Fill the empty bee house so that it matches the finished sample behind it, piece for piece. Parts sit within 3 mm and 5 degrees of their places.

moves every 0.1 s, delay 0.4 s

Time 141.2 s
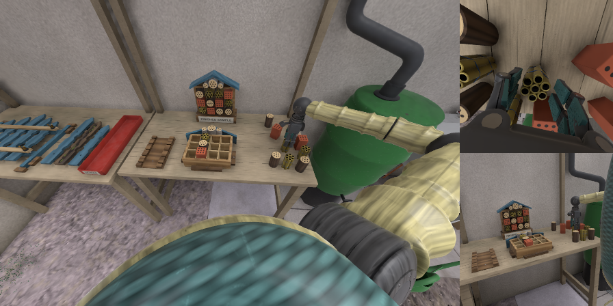C549 R586662414500600500526500597063e660581323 E474549

hold
hold
hold
R499500500500500500493
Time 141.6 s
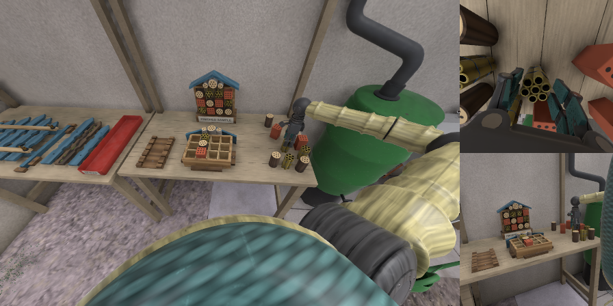C549 R586662414500600500526500597049e660581323 E474549

R500500500500500500504
hold
hold
hold
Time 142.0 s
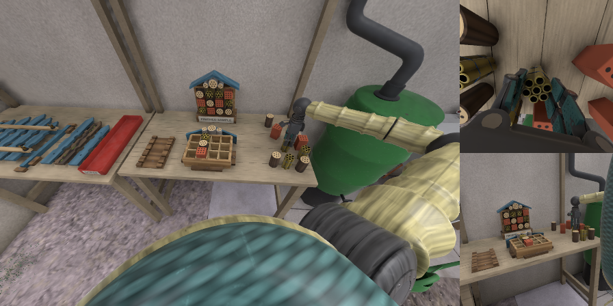C549 R586662414500600500526500597046e661581323 E474549

hold
hold
hold
R499499499
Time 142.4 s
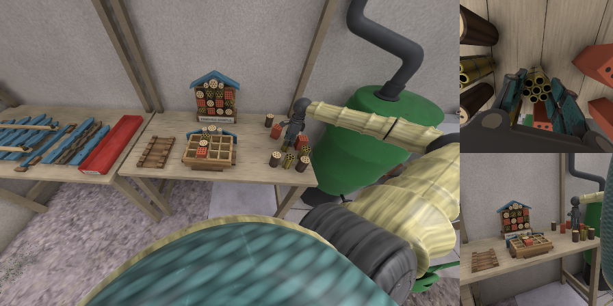C549 R587662414500600500526500597046e662581323 E474549

hold
hold
R488496498
R475492496
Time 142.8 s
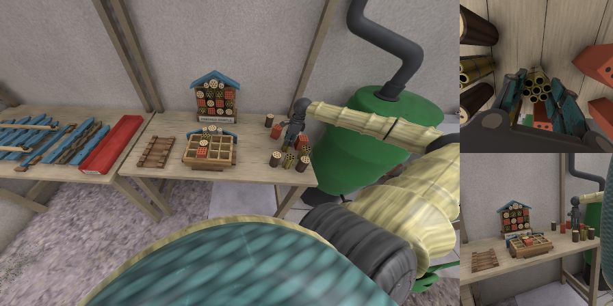C549 R587662415500600500526500597046e662582323 E474549

R461488494500498499500
R451486492
R445484491500498500500
R443484490500497501500
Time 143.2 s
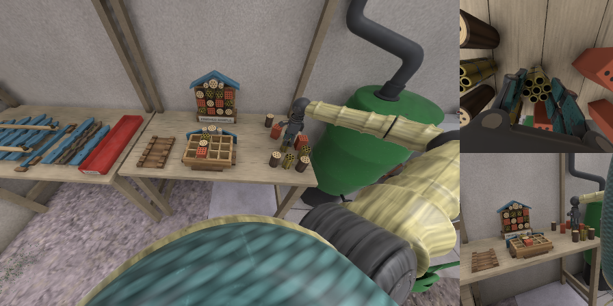C549 R582660413500600500526500597046e659576326 E474549

R442483490
R443484490500498500500
R445485491500497500500e469476525
R445485491500497501500
